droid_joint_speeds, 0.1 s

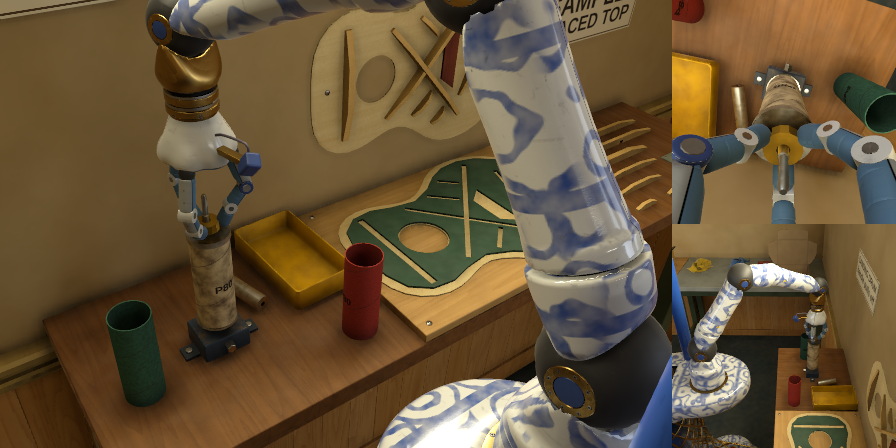R joints -5 25 17 90 -8 66 -49, 518 150 217, -1 0 -100, 29 96 0, 25, tips 0 -21 146, 18 10 146, -18 10 146. Torso joints 577. Base. Camera -115 426 706, 64 -49 -59, -59 -81 2

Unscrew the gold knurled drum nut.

[0.29, 0.06, 0.40, -0.02, -0.21, 0.04, -1.95, 0.93, 0.000, 0.000, 0.000, 0.000, 0.000, 0.000, 0.000, 0.000, 0.000, 0.000, 0.000, 0.000, 0.00]
